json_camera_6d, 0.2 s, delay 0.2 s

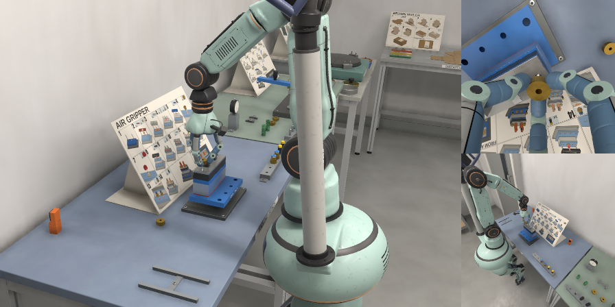R -81 18 1433, -1 92 39, -99 5 -16, 19, tips 0 -18 146, 16 8 147, -14 9 146. Base. Camera 768, 3 -91 -41
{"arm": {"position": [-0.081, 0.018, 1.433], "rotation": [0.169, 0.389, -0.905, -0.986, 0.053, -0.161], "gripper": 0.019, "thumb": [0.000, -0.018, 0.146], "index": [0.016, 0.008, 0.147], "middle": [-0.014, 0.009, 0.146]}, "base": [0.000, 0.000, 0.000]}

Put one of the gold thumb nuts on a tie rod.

{"arm": {"position": [-0.081, 0.026, 1.437], "rotation": [0.169, 0.390, -0.905, -0.986, 0.053, -0.161], "gripper": 0.003, "thumb": [0.000, -0.009, 0.141], "index": [0.003, 0.001, 0.139], "middle": [-0.004, 0.002, 0.140]}, "base": [0.000, 0.000, 0.000]}
